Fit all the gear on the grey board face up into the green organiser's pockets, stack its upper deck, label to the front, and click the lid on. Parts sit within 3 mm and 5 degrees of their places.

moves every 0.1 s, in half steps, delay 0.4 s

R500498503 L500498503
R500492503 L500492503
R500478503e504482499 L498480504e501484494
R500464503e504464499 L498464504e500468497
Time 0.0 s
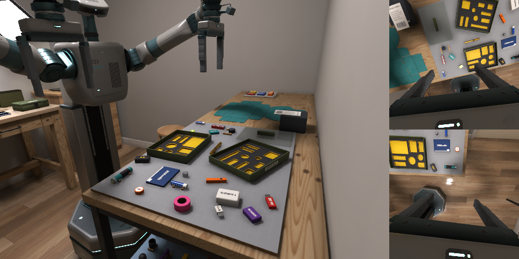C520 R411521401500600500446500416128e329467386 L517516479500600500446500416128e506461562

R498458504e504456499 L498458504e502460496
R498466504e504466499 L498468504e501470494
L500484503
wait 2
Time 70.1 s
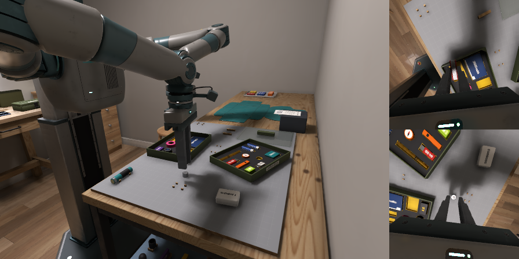C520 R490576393500600500470500405027e433481335 L484572468500600501573500432019e528480535

hold
L498498501
hold
hold
hold
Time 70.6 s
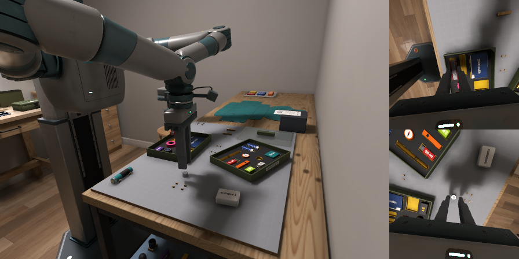C520 R490576393501600500469500405027e433481335 L478574463500600501589501455019e529483526

hold
L499500503
R499498503
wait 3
R496514500
R496530500501500502500
R496538500
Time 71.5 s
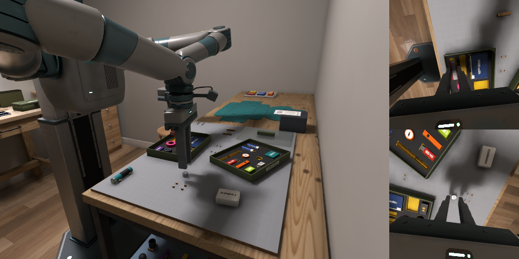C520 R490576393501600500469500405027e433481335 L478575464500600501589501455019e529484526

R496534500
R497524502
R497514502
hold
hold
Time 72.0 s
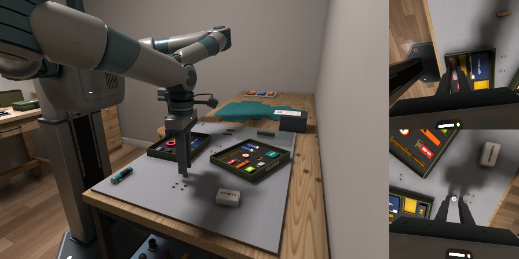C520 R490581393500600500469500405027e434484335 L478575464500600501589501455019e529484526

hold
R498498501500500500473
hold
hold
hold
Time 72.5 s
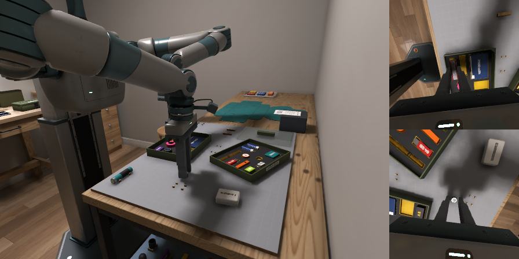C520 R490584393500600500469500405027e435486335 L478575464500600501589501455019e529484526

R498486501
R498464501
R505446501
R518440506
R543448514
R569464521e546482542
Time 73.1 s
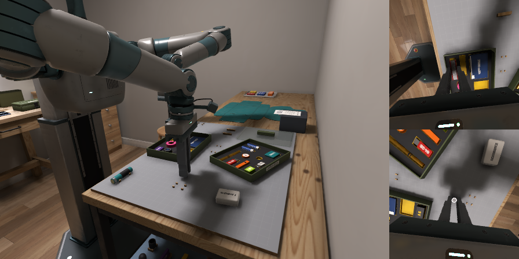C520 R490583393500600500469500405016e435486335 L478575464500600501589501455019e529484526

R593478530 Le498494497
R610488534
R619494538
R621498537
R622500539
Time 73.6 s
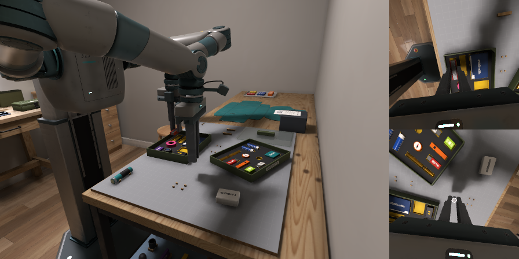C520 R496573395499600501469500405016e438481339 L478575464500600501589501455019e529484526

R622500539
R618502536
R611504533
R595510529
R575516523
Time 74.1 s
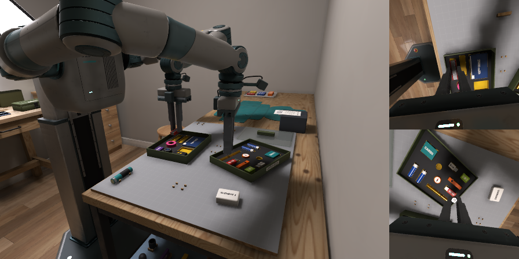C520 R526571404498600501469500405016e455483357 L478575464500600501589501455019e529483526

R549514515
R524508504
R506502499
hold
hold
